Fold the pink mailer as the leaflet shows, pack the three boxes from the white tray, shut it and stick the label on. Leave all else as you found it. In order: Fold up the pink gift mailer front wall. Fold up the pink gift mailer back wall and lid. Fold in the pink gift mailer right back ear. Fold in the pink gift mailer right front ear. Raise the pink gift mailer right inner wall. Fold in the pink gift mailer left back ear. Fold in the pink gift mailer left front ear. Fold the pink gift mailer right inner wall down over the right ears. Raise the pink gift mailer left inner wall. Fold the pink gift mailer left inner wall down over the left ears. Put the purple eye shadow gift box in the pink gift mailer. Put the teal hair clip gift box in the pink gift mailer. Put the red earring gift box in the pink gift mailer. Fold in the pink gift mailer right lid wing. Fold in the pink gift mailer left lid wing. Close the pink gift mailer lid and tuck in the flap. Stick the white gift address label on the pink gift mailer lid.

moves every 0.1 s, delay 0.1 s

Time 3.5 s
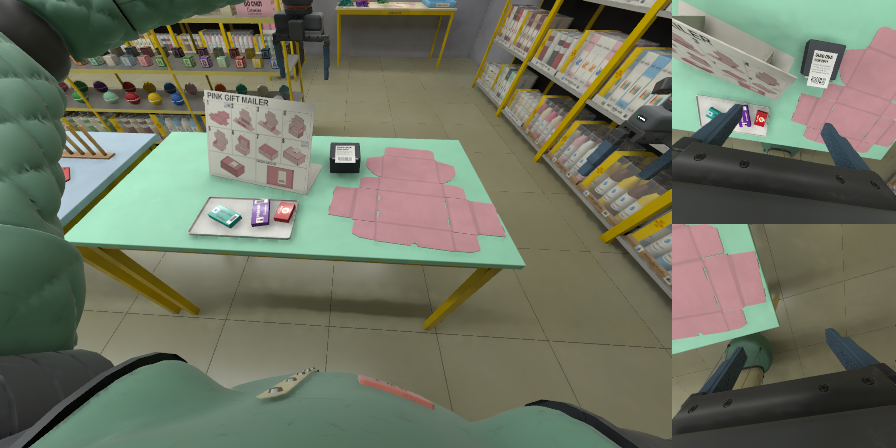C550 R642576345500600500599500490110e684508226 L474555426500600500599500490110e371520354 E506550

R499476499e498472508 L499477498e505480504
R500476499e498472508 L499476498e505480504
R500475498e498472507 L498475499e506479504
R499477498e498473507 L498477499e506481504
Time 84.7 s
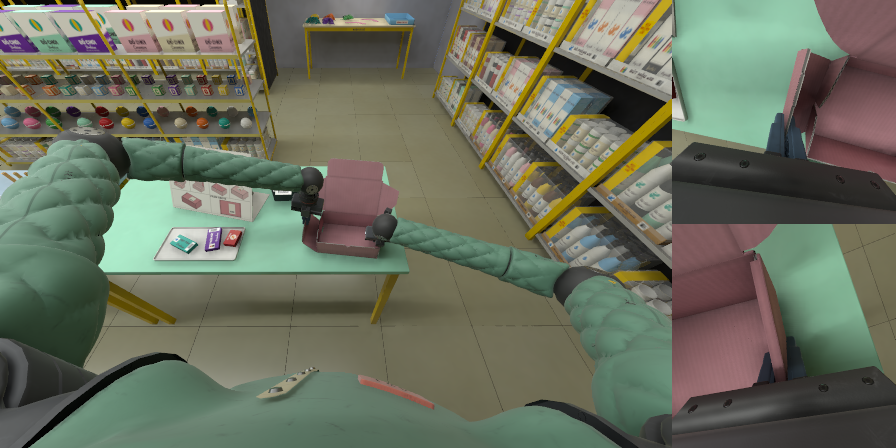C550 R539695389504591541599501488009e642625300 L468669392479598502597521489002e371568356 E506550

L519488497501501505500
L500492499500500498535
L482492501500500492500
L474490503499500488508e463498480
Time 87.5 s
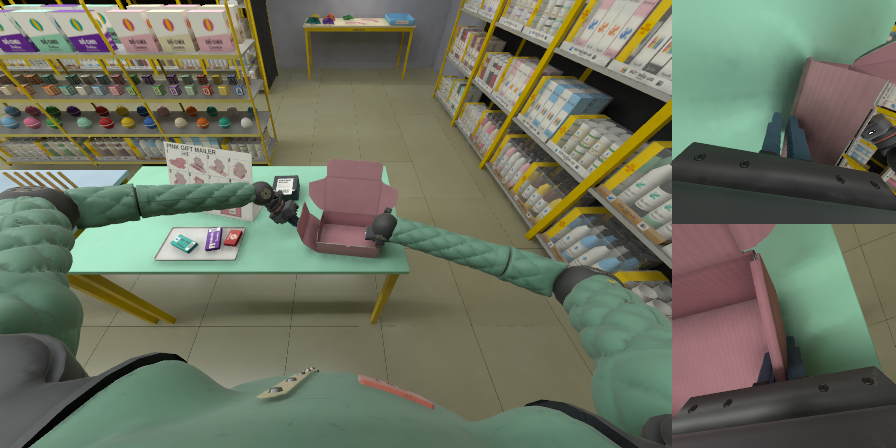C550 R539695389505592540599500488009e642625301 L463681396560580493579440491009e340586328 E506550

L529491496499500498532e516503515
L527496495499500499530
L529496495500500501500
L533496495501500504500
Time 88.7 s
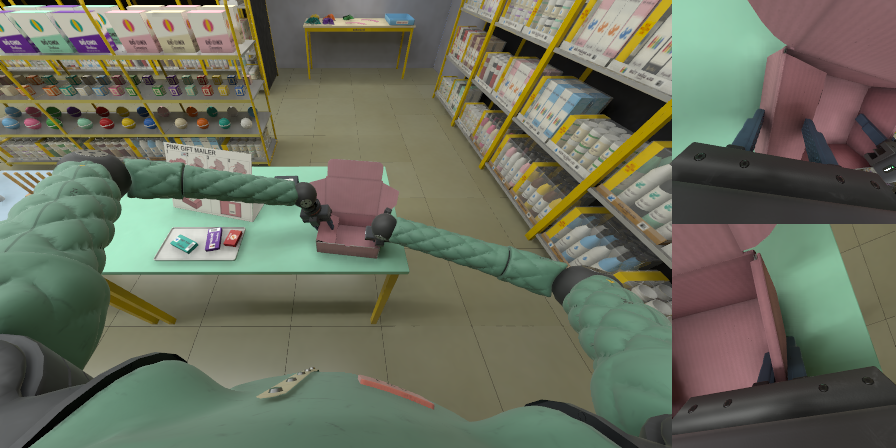C550 R539696389506592540599499487009e642625301 L485685396520596518597483485051e365579350 E506550

L498522502517495515490e526514512
L498525502516497508490e519519506
L496520501511498502500
L497514499507500499490
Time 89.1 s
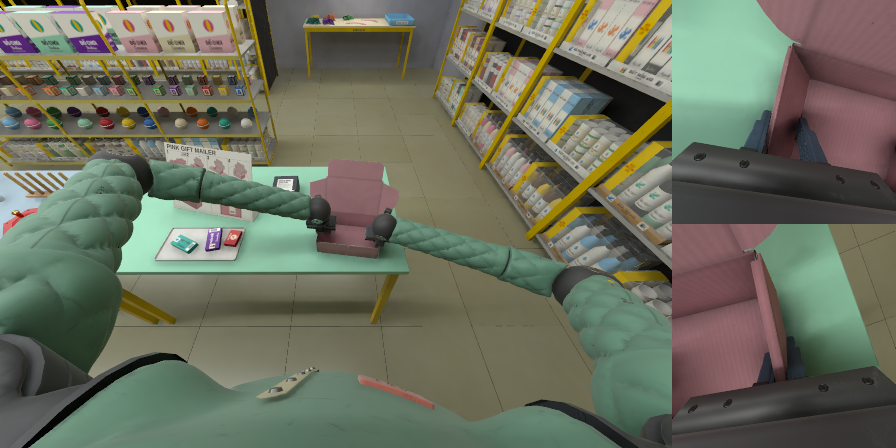C550 R539696389506591540599499487009e641625301 L483691397504592538599500488035e370584353 E506550

L494508499503500499490
L493505499502500500490
L493503499500499500490
L493501500500499500475
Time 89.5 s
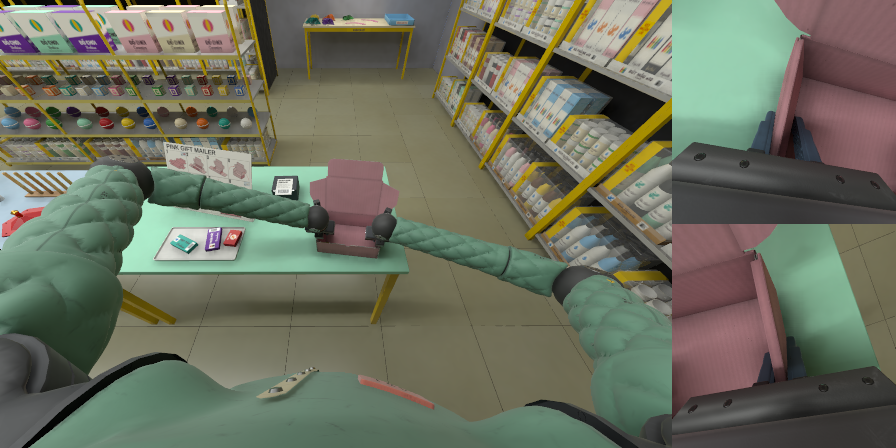C550 R539695389505592540599500487009e641625301 L480693397505591542599500489019e368585351 E506550

hold
L500500499
hold
hold
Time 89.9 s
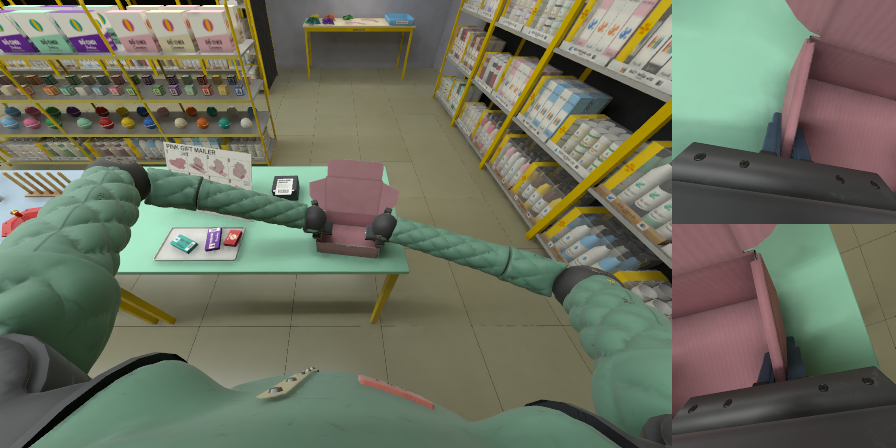C550 R539695389506591540599499487009e642625301 L480693397505591542599500488009e368585351 E506550

hold
hold
L499500500502498505508
L498501501503497511500
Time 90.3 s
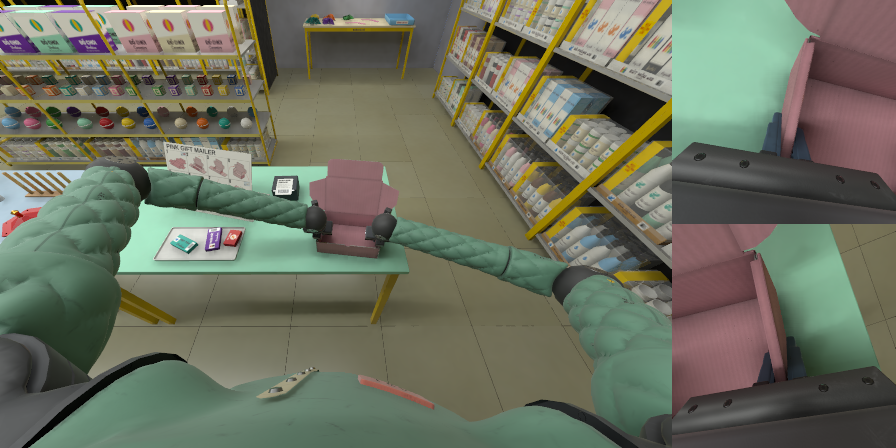C550 R539695389506591540599499487009e642625301 L480693397505591542599500488009e368585351 E506550

L496502501505496516500e529501516
L495503502506494518500e534502518
L497508502505496513508
L498513501504496509508
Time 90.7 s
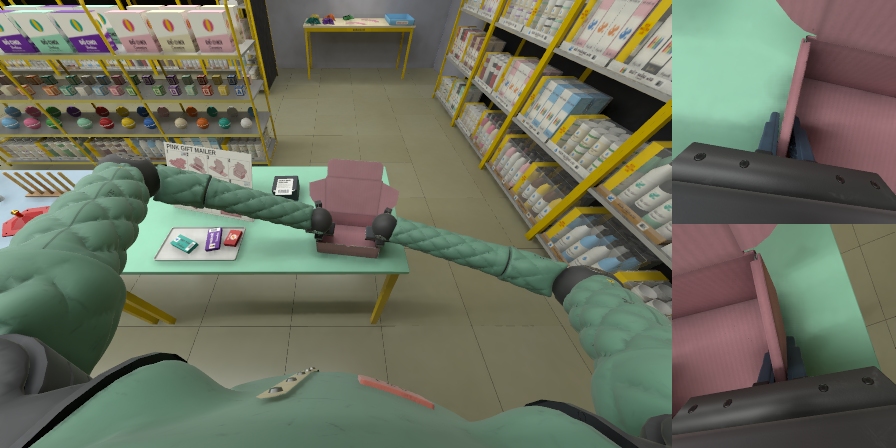C550 R539696389506592540599499487009e642625301 L479694397493589545599513490017e374584354 E506550

L498518501503497506508
L499522501502497505508
L499520501502497504508
L500517501503498503508
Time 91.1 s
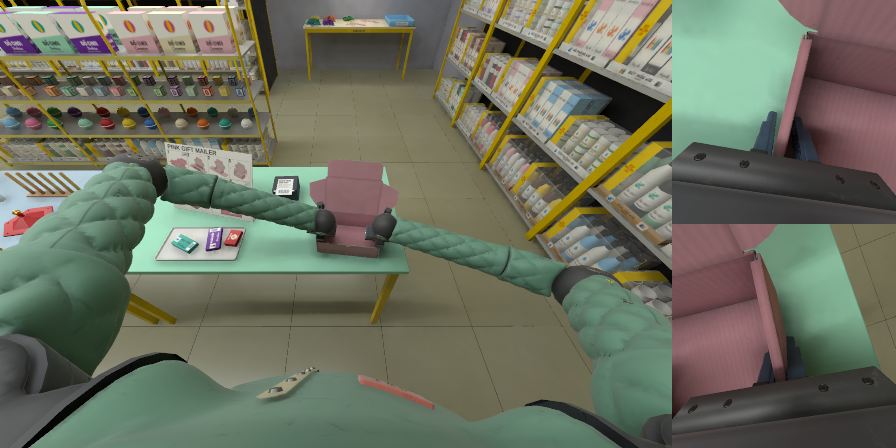C550 R540696390506591540599499487009e642625302 L478696398488589544598517492022e376586356 E506550

hold
hold
R500500500502500500523 L504504501501501492510e492504495
R499491501502499500528 L507491500498503483516e474497487
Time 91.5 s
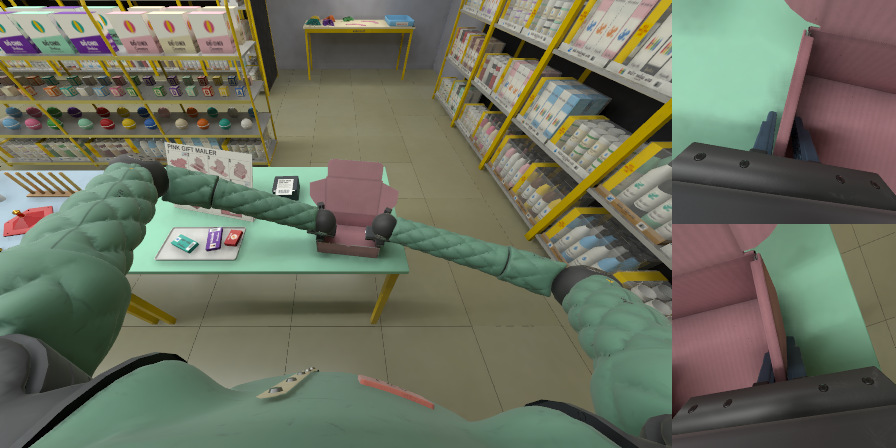C550 R540696390506591540599499487009e642625303 L478696398489589544598516491028e375586356 E506550

R499472500 L504471499499502486500e474487489
R500452497502499500533 L498451497501501493505e480476494
R500444493501498500500 L492443493501500499500e482471496
R502446494500494500505 L482451492499498500504e479475492
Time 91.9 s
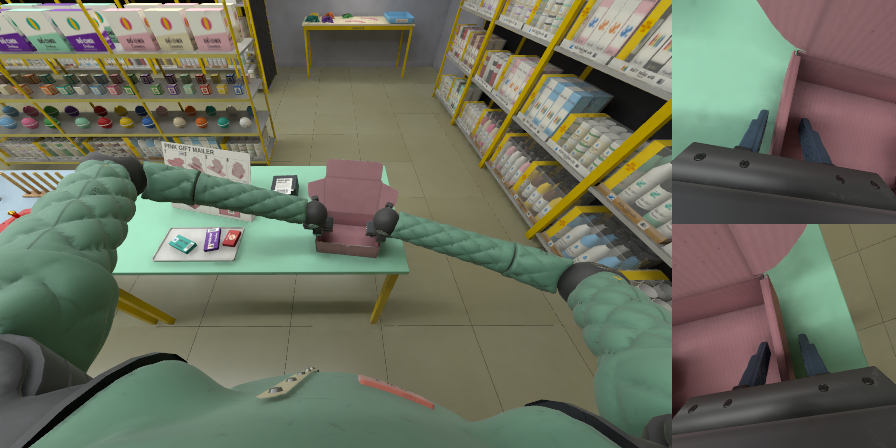C550 R539683388505591541599500489042e645619301 L480682395505591541599499488043e363576349 E506550

R508455500496484499500 L465472494496496501500e474481486
R514464506493474499503 L450490497494495501504e467486479
R517469509492467500500 L442500498493495500500e464489474
R518472508491466500504 L440502498493494500504e465492472
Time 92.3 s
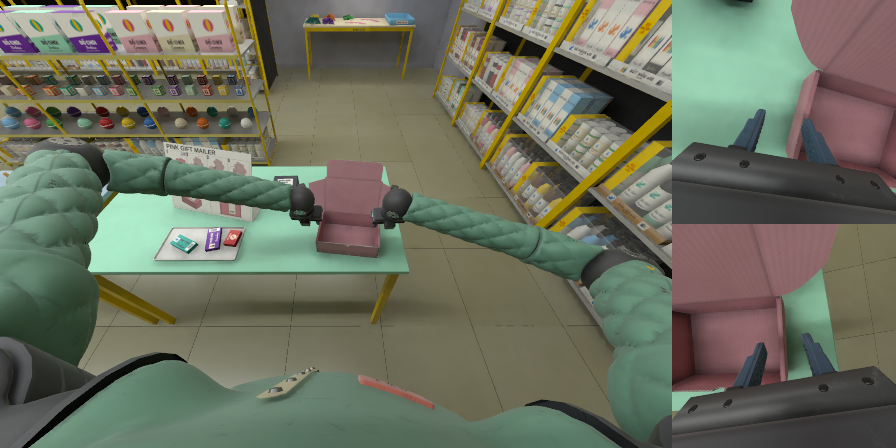C550 R544664390493594534598499521050e653605303 L461673394502594535600499495051e349569341 E506550

R518471506491466500500 L441500496493494501500e467491472
R518471505491466500504 L442500495493494501504e472491474
R519469507491465500500 L441499495492494500500e472491472
R518472510491467501500 L444499496492494500504e475494473
